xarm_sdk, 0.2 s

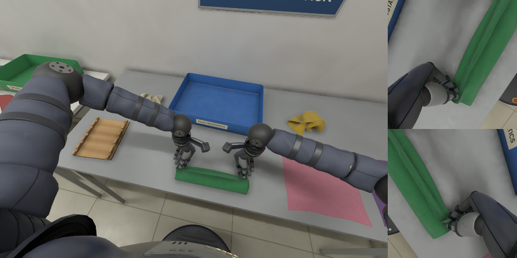R 390 -138 39, -56 -25 -79, 72 31 -62, 0, tips 14 43 125, 20 52 126, 3 51 127, -13 47 122, -27 49 109. L 386 112 39, -54 28 -79, -69 38 61, 0, tips 14 -44 125, 21 -54 127, 4 -51 128, -13 -47 122, -28 -49 110. Base. Head 10 52. Camera 124 13 642, 61 11 -79, 17 -98 0
right.set_servo_cartesian([390.5, -138.2, 39.3, -141.9, 0.1, 113.6])
right.set_gripper_position(0)
right.move_thumb(14.0, 42.6, 124.9)
right.move_index(20.1, 52.1, 126.1)
right.move_middle(2.9, 51.2, 127.0)
right.move_ring(-12.9, 46.8, 121.7)
right.move_little(-27.4, 49.2, 109.1)
left.set_servo_cartesian([386.3, 112.3, 39.2, 142.3, -0.6, -118.3])
left.set_gripper_position(0)
left.move_thumb(14.4, -44.2, 125.2)
left.move_index(20.9, -54.2, 126.7)
left.move_middle(4.2, -50.8, 127.8)
left.move_ring(-12.8, -47.3, 121.6)
left.move_little(-27.7, -49.3, 109.5)
base.move(0.0, 0.0, 0.0)
head.move(10.0, 52.1)

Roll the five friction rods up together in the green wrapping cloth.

right.set_servo_cartesian([391.1, -141.2, 38.4, -141.8, 0.5, 113.6])
right.move_thumb(16.4, 62.0, 117.3)
right.move_index(19.5, 38.4, 120.6)
right.move_middle(4.6, 43.7, 123.3)
right.move_little(-27.6, 49.7, 109.3)
left.set_servo_cartesian([386.0, 115.5, 38.3, 142.0, -0.2, -118.4])
left.move_thumb(17.2, -64.9, 117.3)
left.move_index(19.6, -38.5, 120.6)
left.move_middle(4.8, -41.5, 122.8)
left.move_ring(-12.7, -47.5, 121.6)
left.move_little(-27.6, -49.4, 109.5)
base.move(0.1, 0.0, 0.0)
head.move(10.1, 52.1)
